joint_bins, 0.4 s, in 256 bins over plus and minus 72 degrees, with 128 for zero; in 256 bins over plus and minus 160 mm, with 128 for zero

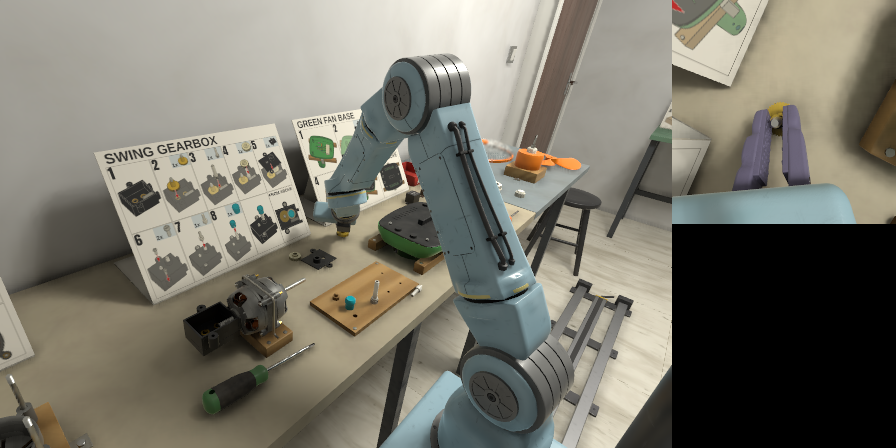R joints 8 31 -12 114 -86 20 -72, 569 -230 38, 37 -52 -77, -81 -59 0, 11. Torso joints 365. Base. Camera 16 458 509, 57 -67 -47, -73 -68 7

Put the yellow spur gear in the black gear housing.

129 125 131 128 135 131 119 0 128 128 128 128
